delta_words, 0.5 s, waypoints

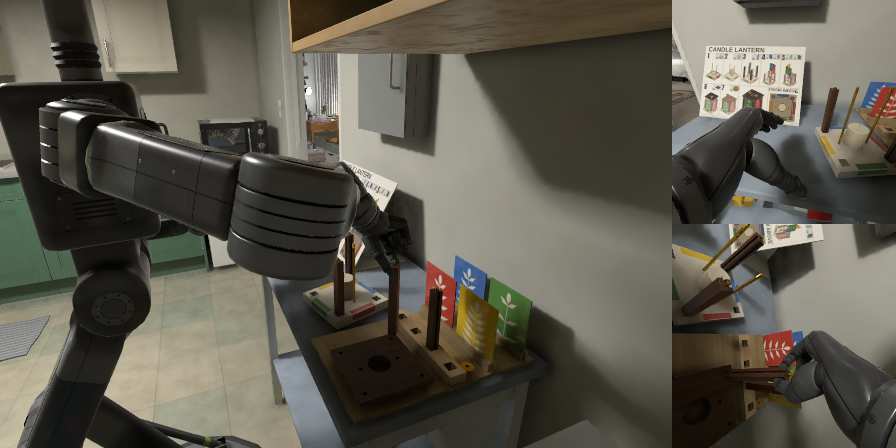R 107 344 666, 38 91 -18, 41 0 91, 5, tips 15 32 124, 16 58 126, 7 45 63, -10 42 56, -22 42 51. L -174 429 964, 64 71 -28, -63 29 -72, 96, tips 15 12 123, 21 -106 124, 4 -106 125, -13 -107 122, -28 -104 102. Base. Camera 540, -1 35 94, 100 2 0

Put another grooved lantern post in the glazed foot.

R left 13 down 1 away 119 ccw 43 close 5t504528488i506470485m500500500r500501500l500500500 L right 1 away 1 tipaway 0 B500500500
